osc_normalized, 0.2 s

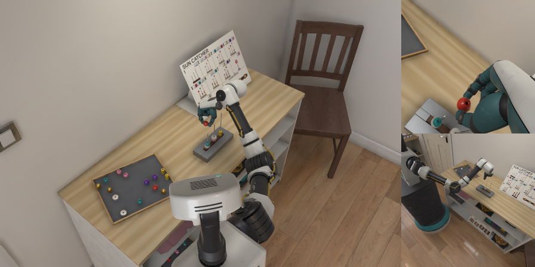R 538 -513 975, -3 14 -99, 97 26 0, 9, tips 15 30 125, 15 63 125, 6 45 63, -10 42 56, -22 42 51. Base. Camera -230 302 2063, 49 -50 -72, -71 -70 0

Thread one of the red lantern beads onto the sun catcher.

[-0.015, -0.251, 0.079, 0.002, -0.003, -0.019, 1.00, 0.000, 0.000, 0.000, 0.000, 0.000, 0.000, 0.000, 0.000, 0.000, 0.000, 0.000, 0.000, 0.000, 0.000, 0.000, 0.000, 0.000, 0.000]
